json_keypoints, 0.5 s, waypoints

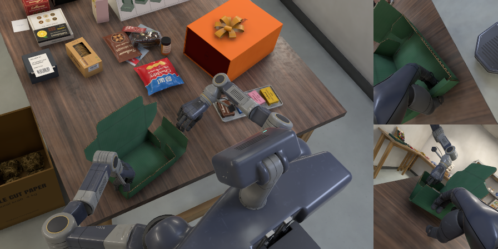R 514 -208 67, -4 47 -88, -7 88 47, 35, tips 15 22 124, 23 72 126, 6 71 125, -10 40 66, -21 39 60. L 466 124 15, 4 31 -95, -4 95 30, 4, tips 16 -33 124, 22 -52 122, 7 -53 121, -10 -43 56, -22 -42 51. Base. Camera -178 476 1496, 41 -41 -82, -60 -80 10
{"right": {"points": [518.9, -264.9, 172.5, 515.9, -232.4, 53.8, 512.2, -184.4, 79.6], "thumb": [15.1, 21.9, 124.4], "index": [23.4, 72.1, 125.6], "middle": [6.5, 71.1, 125.0], "ring": [-9.9, 40.3, 66.5], "little": [-21.2, 39.0, 59.8]}, "left": {"points": [461.3, 87.0, 129.3, 465.3, 135.2, 18.8, 466.2, 112.1, 11.5], "thumb": [15.9, -33.0, 123.7], "index": [22.2, -52.0, 122.1], "middle": [7.2, -52.6, 121.3], "ring": [-9.9, -42.8, 55.9], "little": [-22.0, -42.1, 51.2]}, "base": [0.0, 0.0, 0.000]}

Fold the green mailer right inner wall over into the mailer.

{"right": {"points": [513.5, -212.2, 174.9, 508.2, -152.5, 67.3, 505.2, -111.6, 104.3], "thumb": [15.2, 21.9, 124.6], "index": [23.4, 71.9, 125.8], "middle": [6.2, 73.2, 125.3], "ring": [-9.8, 40.4, 66.2], "little": [-21.0, 39.0, 59.6]}, "left": {"points": [460.5, 83.2, 119.0, 463.6, 132.8, 9.3, 464.1, 113.9, 2.6], "thumb": [20.3, -73.9, 102.0], "index": [20.0, -39.7, 116.9], "middle": [5.2, -41.0, 115.2], "ring": [-10.0, -42.8, 56.5], "little": [-21.7, -42.2, 50.4]}, "base": [-0.1, 0.0, 0.001]}
